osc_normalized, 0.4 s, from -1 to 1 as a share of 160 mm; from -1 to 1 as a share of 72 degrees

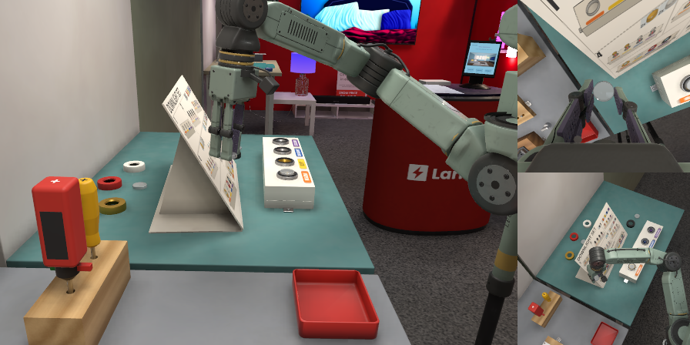R 728 -79 187, 9 2 -100, -50 -87 -6, 34. Base. Camera 678 686 413, -1 -94 -34, -100 0 3

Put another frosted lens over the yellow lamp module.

[-0.216, -0.516, -0.134, -0.015, -0.012, 0.118, 0.53, 0.000, 0.000, 0.000]
